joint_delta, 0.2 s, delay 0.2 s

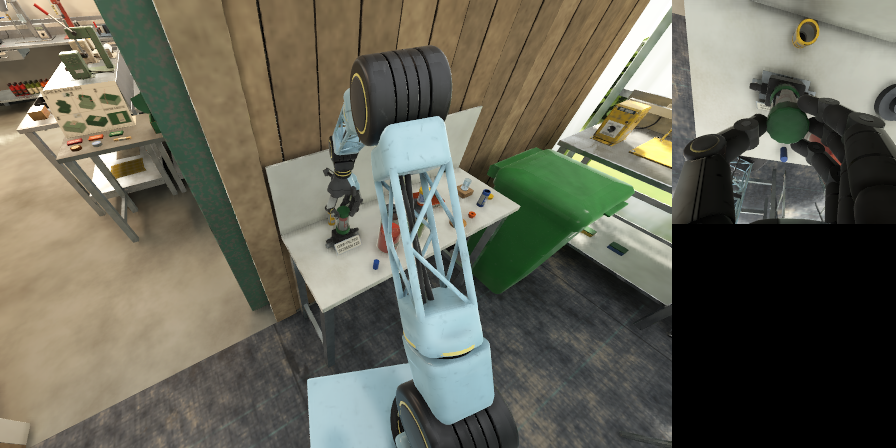R joints -11 36 -7 96 4 47 61, 760 62 183, 2 -2 -100, 52 -85 2, 47, tips 0 -31 176, 30 25 177, 0 39 179, -30 21 176. Torso joints 522. Camera 20 192 875, 69 -10 -72, -14 -99 0

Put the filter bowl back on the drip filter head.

R416518385486590526883485t500514496i500497499m500481496r500500500
